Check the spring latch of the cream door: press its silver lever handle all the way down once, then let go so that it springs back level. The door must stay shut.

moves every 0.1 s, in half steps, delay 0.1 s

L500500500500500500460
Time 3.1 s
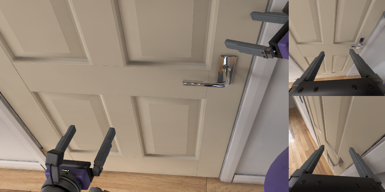C563 R537695387437554556566499575080e586704263 L458716341522540589597483483080e541694250

L512508512499502506460
L530518532499502518460
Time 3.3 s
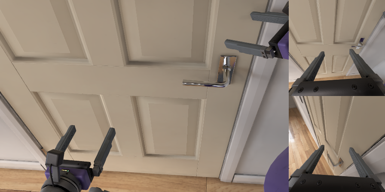C563 R537695387437554556566499575080e586704263 L458716341522540589597483483076e541694250

L548530549498504524460
L560536560497504526460
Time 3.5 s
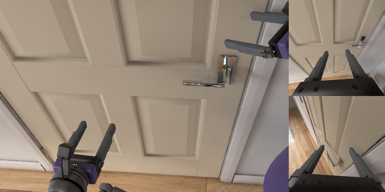C563 R537695387437554556566499575080e586704263 L462718345520542588598491482047e543694247

L564540565498504527460
L566540566497504529500
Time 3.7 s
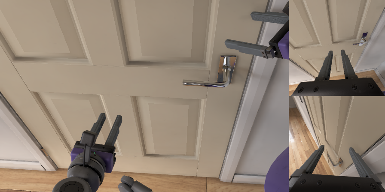C563 R537695387437554556566499575080e586704263 L468722352517545587598499481019e544695242

L566540566497504529500
L566540566497504526500
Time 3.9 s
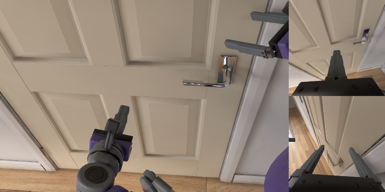C563 R537695387437554556566499575080e586704263 L475727359514548587597510479000e543695235

L565540568497504526500
L565540568497504526500
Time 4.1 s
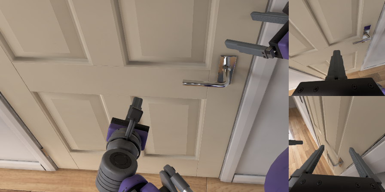C563 R537695387437554556566499575080e586704263 L482731366511550586596519477000e539695230

L565540568498504527500
L566540566498504527500
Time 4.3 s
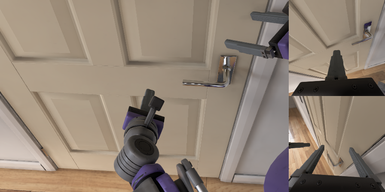C563 R537695387437554556566499575080e586704263 L489735374507552585593527476000e532695228

L566540566497504526500
L565538568497504526500
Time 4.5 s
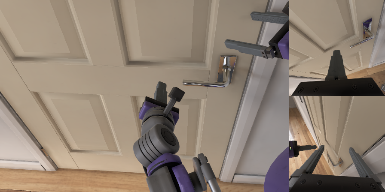C563 R537695387437554556566499575080e586704263 L496740381503553585589536474000e526694228

L557534561498504527500
L548528549498504527500
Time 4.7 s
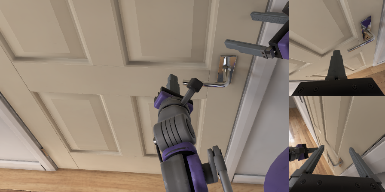C563 R537695387437554556566499575080e586704263 L503744388499554584585545472000e520694233

L531518530498504520500
hold
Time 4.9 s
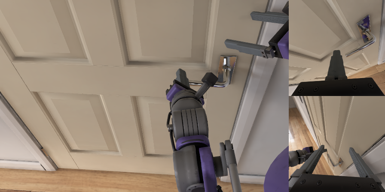C563 R537695387437554556566499575080e586704263 L507746393495554584580552471000e516693237

hold
L498500499499500502500
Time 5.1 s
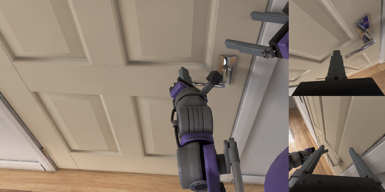C563 R537695387437554556566499575080e586704263 L508747394494555584579554470000e516693239

hold
L504506505
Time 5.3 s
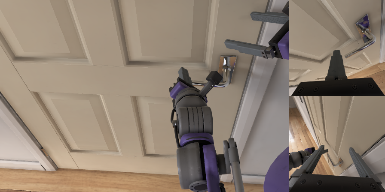C563 R537695387437554556566499575080e586704263 L508747394494555583579554470000e516693239

L516526516
L525546529
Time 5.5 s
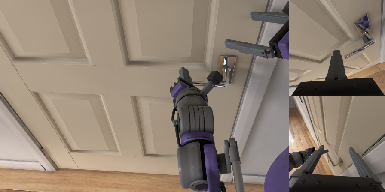C563 R537695387437554556566499575080e586704263 L509748394494555583579554470000e516693240

L523558528
L516562521
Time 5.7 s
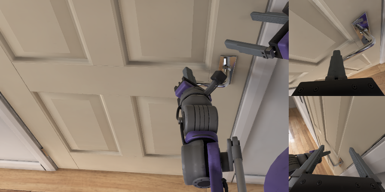C563 R537695387437554556566499575080e586704263 L511753398494555583579554470000e515693244

L508560510
L506556501
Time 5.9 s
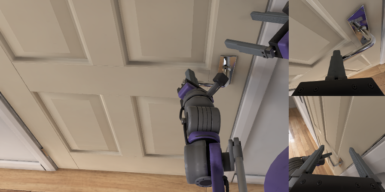C563 R537695387437554556566499575080e586704263 L513760400494555584579554470000e515692248

L512556500
L518554501498500499500
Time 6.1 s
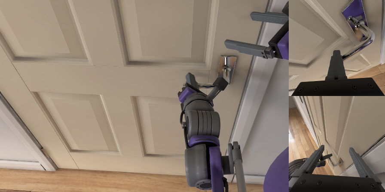C563 R537695387437554556566499575080e586704263 L513765400494554584579554471000e515692251

L522548501
L524540502
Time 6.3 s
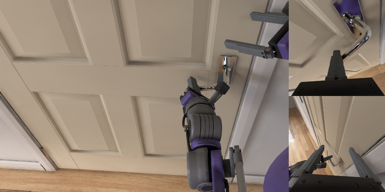C563 R537695387437554556566499575080e586704263 L515771400494554584579554470000e514693254

L524532502
L521526503
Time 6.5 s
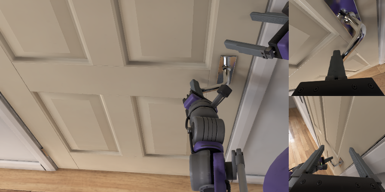C563 R537695387437554556566499575080e586704263 L517774400494555584579554470000e514693257

L517516503
hold
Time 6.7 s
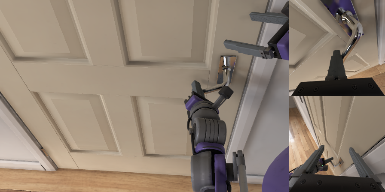C563 R536695387437554556566499575080e586704263 L517775400494554584579554470000e514693258

L512512503
hold
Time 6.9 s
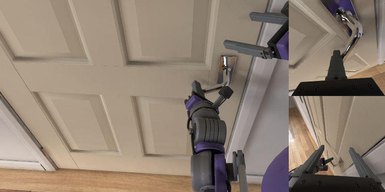C563 R536695387437554556566499575080e586704263 L517775400494555583579554470000e514693258

L510506503
L497488505
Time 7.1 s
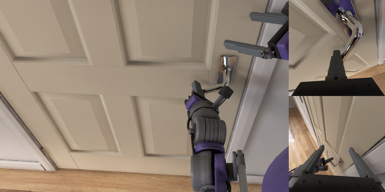C563 R536695387437554556566499575080e586704263 L517775400494555583579554470000e514693258

L483464509
L479436508
